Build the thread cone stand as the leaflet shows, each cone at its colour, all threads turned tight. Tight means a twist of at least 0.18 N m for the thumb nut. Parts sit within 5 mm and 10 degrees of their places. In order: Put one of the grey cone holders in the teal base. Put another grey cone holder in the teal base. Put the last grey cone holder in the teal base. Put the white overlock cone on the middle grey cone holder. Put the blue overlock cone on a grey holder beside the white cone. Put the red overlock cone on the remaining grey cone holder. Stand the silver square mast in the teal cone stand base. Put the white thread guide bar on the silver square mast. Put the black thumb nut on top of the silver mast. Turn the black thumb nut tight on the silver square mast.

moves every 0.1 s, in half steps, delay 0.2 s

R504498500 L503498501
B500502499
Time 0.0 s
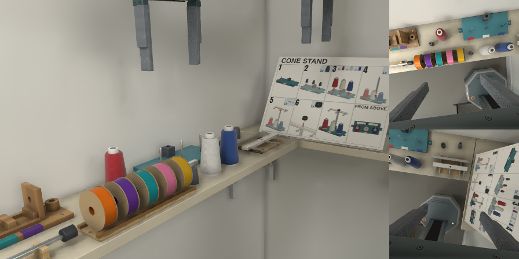C514 R588509530500600500564500577128e622378576 L490516445500600500564500577128e497437360

B500509497
R502500499 B501519494
B502529491
B502537489
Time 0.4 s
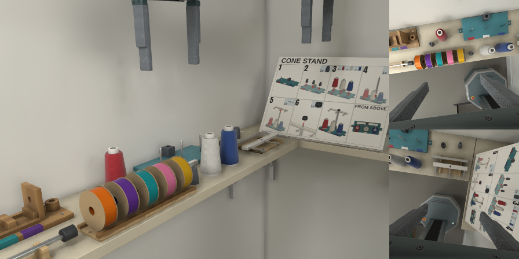C514 R588509530500600500564500577128e622378575 L489515445500600500564500577128e496437360

B502545487
L499500494 B503553485
B504558482
B504562481
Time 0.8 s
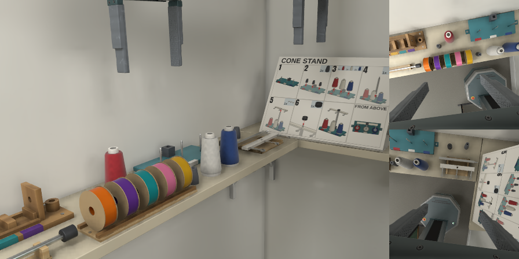C514 R580509520500600500567500574128e616378566 L478516438500600500567500574128e484437354

B504565480
B504568480
B505568479
B505566480
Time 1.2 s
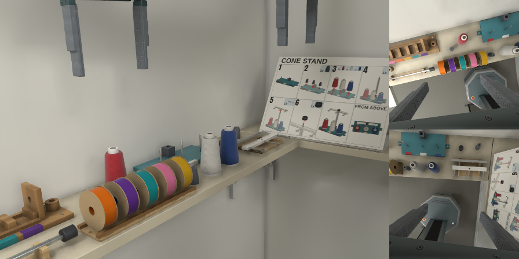C514 R567509504500600500571500571128e605378549 L461516428500600500571500571128e462437345

B504563481
B503560482
B503555483
B503548485
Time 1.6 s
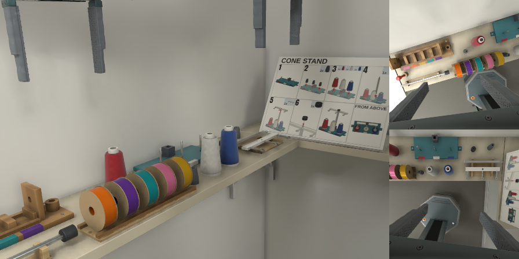C514 R551509489500600500575500567128e593378532 L441516419501600500575499567128e438437336

B502540488
B502532490
B501523493
B501514496
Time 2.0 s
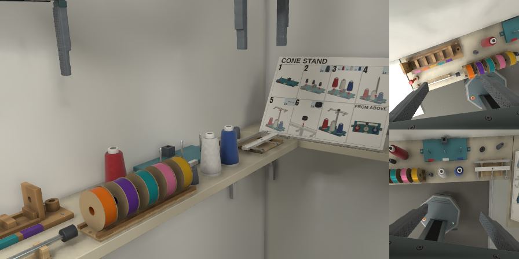C514 R540509479500600500577500563128e583378519 L428516413501600500577499564128e420437331

hold
hold
hold
hold
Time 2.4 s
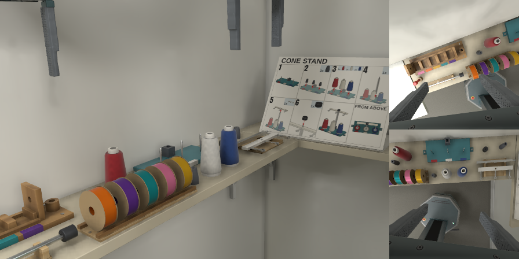C514 R538509477500600500578500563128e580378515 L424516412501600500578499563128e414437329

hold
hold
hold
hold
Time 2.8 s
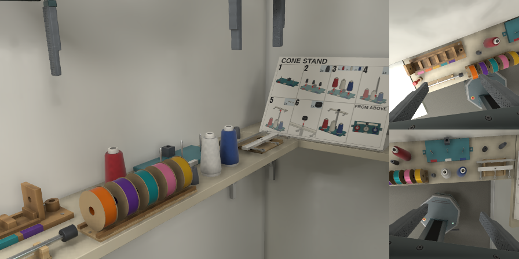C514 R538509477500600500578500563128e580378515 L425516413500600500578500563128e414437329

hold
hold
R504504498 L504504500
R502516499e498520501 L502516499e500520504
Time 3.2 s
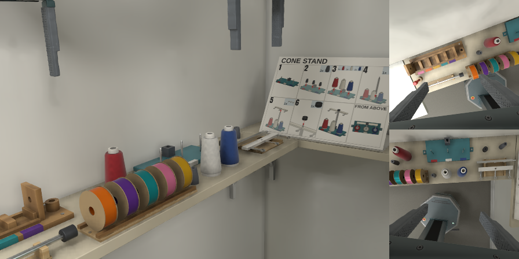C514 R538509477500600500578500563128e580378515 L425516412500600500578500563128e414437329

R502534499e498538501 L501534497e500536504
R502552499e498556501 L502552499e500552504
R504566498e495568503 L502564499e500562504
R504566500e495568503 L503564501e500564504
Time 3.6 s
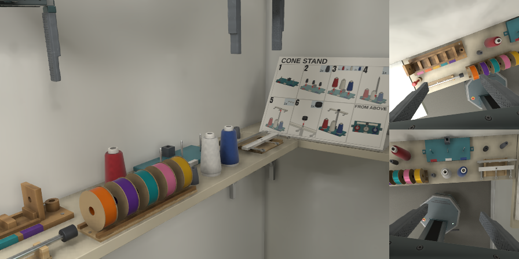C514 R538513477500600500578500563128e579383516 L424520412501600500578500563128e414441329

R504562500e496564502 L504560500e500562504
R503556501e498560501 L504554500e500558504
R504554498e498558501 L504552500e500556504
R504552498e498556501 L504550498e500554504
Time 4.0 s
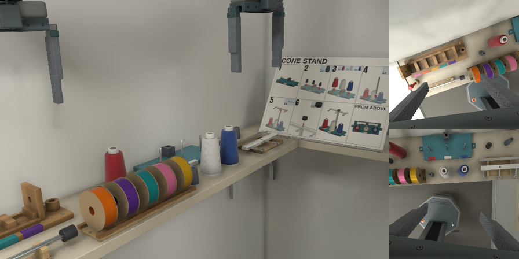C514 R538524477500600500578500563128e579393516 L425530412501600500578500563128e414451329

R504550498e500554500 L502550499e500552504
R502550499e500554500 L502548499e500554504
R503552501e500554500 L503550501e500554504
R503550501e502552499 L503548501e500554504
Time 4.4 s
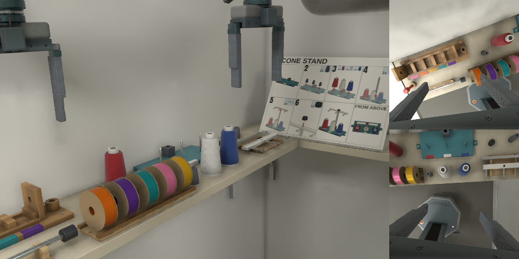C514 R538531477500600500578500563128e579399516 L425538412500600500578500563128e414457329

R504540500e505544497 L504540500e499552503
R504526498e505530497
hold
hold
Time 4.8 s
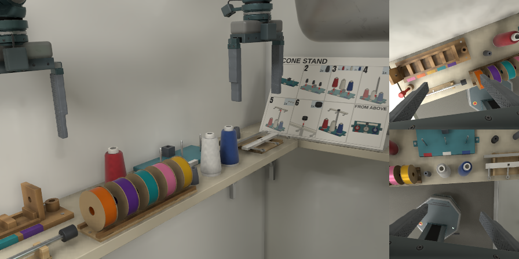C514 R538538477500600500578500563128e579407516 L425545412501600500578500563128e414465329

hold
L502500499
hold
hold
R503508530504498503460e532530525 L518512516504500503460
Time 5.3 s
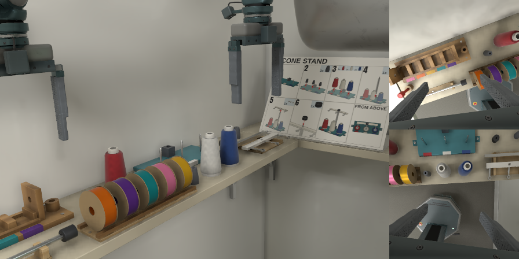C514 R538539477500600500578500563128e580409515 L425546412500600500578500563128e414468328

R505520562505496506460e567562548 L534526535507502505460
R508532600509494509460e611598571 L554544558511504510460
R510542628510492513460e634618571 L567556576514504511460
R512546641513492514468e644632564 L576564586517504512460
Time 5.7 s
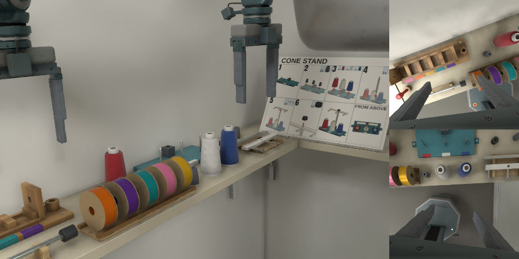C514 R538540480499600501577500563088e583412518 L426548414500600501578500563098e414469330

R512548645516492515500e643634549 L580568588518504514468
R510548646516492515500e636632535 L578568585518504514500
R510548646516492515500e629632520 L575568582518506514500
R511546648516492515500e608612508 L563566572517504512500
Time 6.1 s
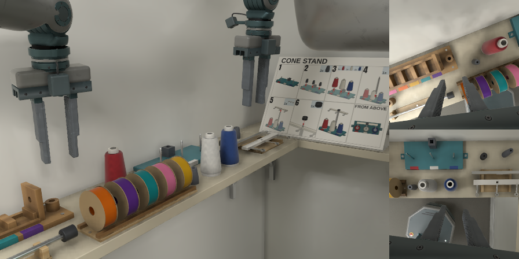C514 R539547500492600506574501567042e604430529 L436557426493599509579500561042e414476341

R511548648516492515500e587586501 L552562562513504509500
R509546649516490515500e561554498 L533554546512502507500
R506546648517490516500 L516544530
R505544646517490516500e539544497 L507530514
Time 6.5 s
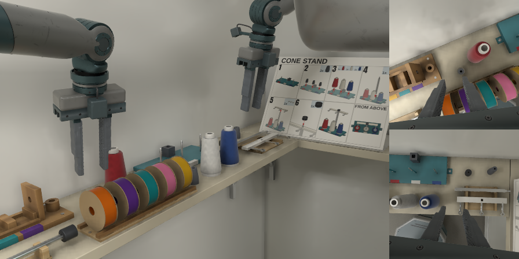C514 R540555523485598513571502570042e623448531 L447568439487598517581501559042e416486353

R506546643516490515500e533556495 Le505514506
R505546635516492515500e522552496
R500544626515492513500 Le500498504
R498544607514494511500
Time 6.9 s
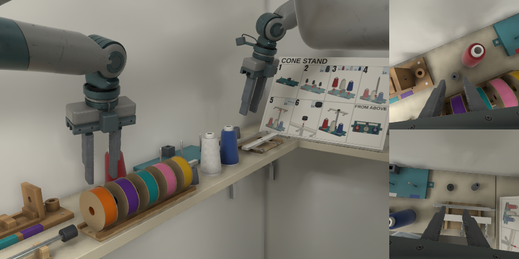C514 R541563549476595520567501574042e632457530 L449574443485597521581500559042e418490357

R493540588511494510500
R489538561509496509500
R487532537
R489522519
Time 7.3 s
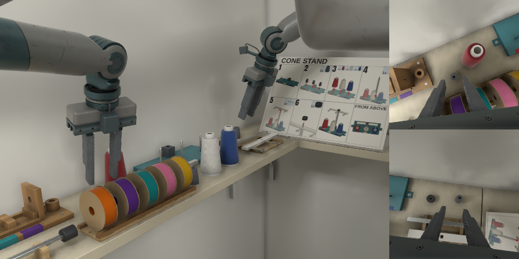C514 R541570565470592525564500576042e631461530 L449574443485597521581500559042e417490357

hold
hold
hold
R501498497
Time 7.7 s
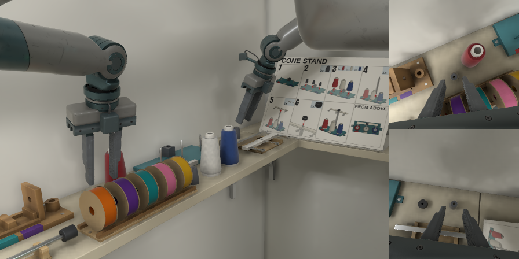C514 R540575570468591526564500577042e629465530 L449574443485597521581500559042e417490357

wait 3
R501496497 L501498497
R500496496 L501496497
hold
hold
L501498497
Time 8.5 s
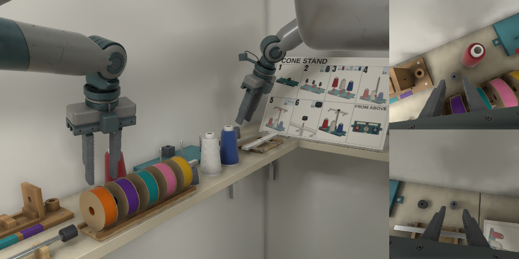C514 R540575570467591527564500577042e629465530 L449574443485597521581500559042e417490357

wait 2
R493514503502498499500
R483534510502496499500
R475554517
R472562520
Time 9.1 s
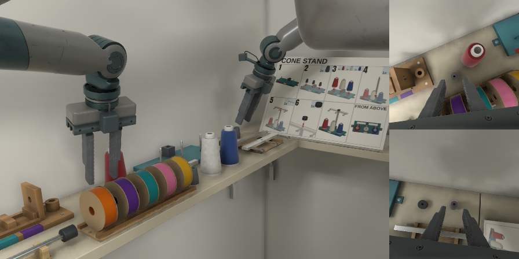C514 R539576570467591527563500578042e627466530 L449574442485597521581500559042e417490357

R477560517
R480548514
R488530508
hold
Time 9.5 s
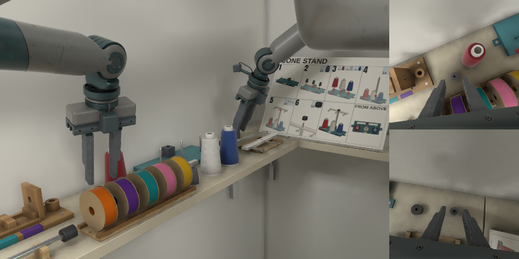C514 R535585573467591526562500578042e621471530 L449574443485597521581500559042e417490357

hold
hold
hold
R501498497500500500460
R501498497500500500460
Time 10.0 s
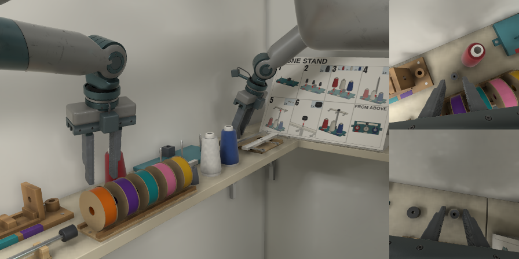C514 R534588574467591527562500578042e618474530 L449574442485597521581500559042e417490357

R501498497500500500463
hold
R499486494
R497462488
R482440471e503466505
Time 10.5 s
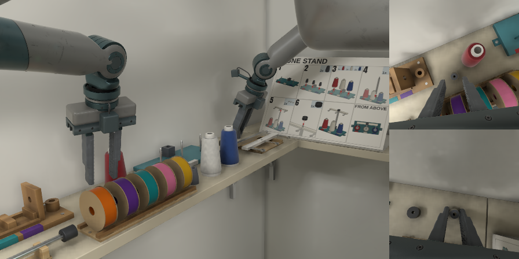C514 R534588574467591526562500578026e618474530 L449574442485597521581500559042e417490357

R464430444e496462506
R445432418e485466505
R435440400e473478504
R427446393e460482504
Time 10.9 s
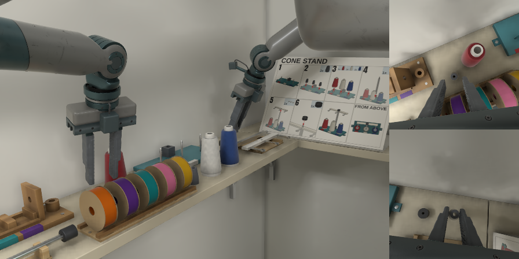C514 R530580569467591527562500578026e619470531 L449574442485597521581500559042e417490357

R426450391e453486503
R425454389e445490502
R428456390e438490501
R430458394
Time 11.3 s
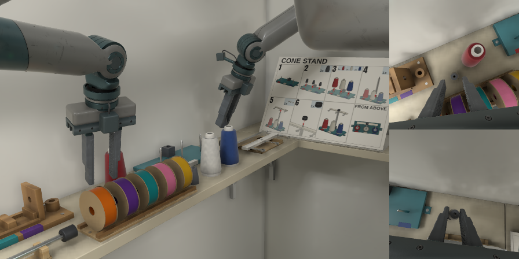C514 R519572553467591527562499578026e615466531 L449574442485597521581500559042e417490357

R435464400
R442474410
R450486422
R463502440e446512493
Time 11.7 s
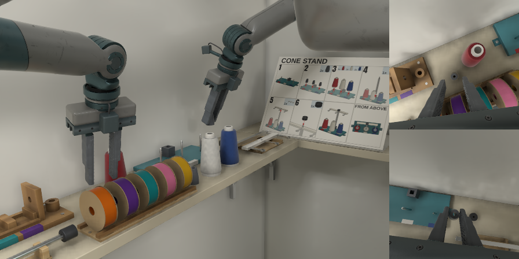C514 R508566537467591527562499578026e606465531 L449574442485597521581500559042e417490357

R475514461
R487518477
hold
R500506496 L502498499
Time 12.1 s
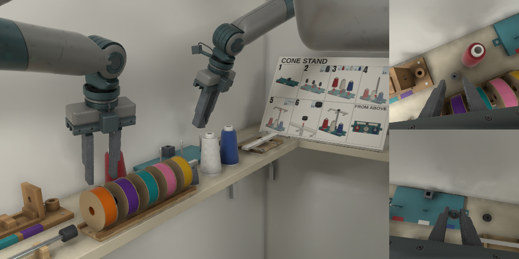C514 R502566528468591527562499578026e598466530 L449574442485597521581500559042e417490357

hold
hold
hold
R502508499499502503500 L500518504500502500500
R503520501499504503500 L498540510
